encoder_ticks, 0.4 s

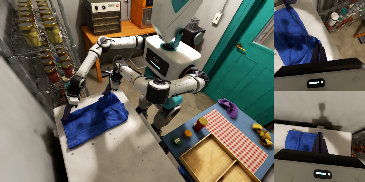R joints 95 14 -120 56 -86 37 -131, 732 -100 909, 54 18 -82, 2 -98 -20, 3. L joints 104 3 -105 100 81 -59 81, 434 -126 965, 30 -30 -91, -38 -91 17, 4. Torso joints 382. Base. Camera 634 464 1646, -42 -53 -73, -83 54 9
3127,2209,680,2684,1074,2472,562,3,3235,2087,853,3183,2968,1381,2967,4,382,0,0,2048

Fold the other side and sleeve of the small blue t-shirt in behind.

3142,2162,649,2683,1026,2483,631,6,3248,2153,864,3243,2979,1339,3130,6,382,0,0,2048
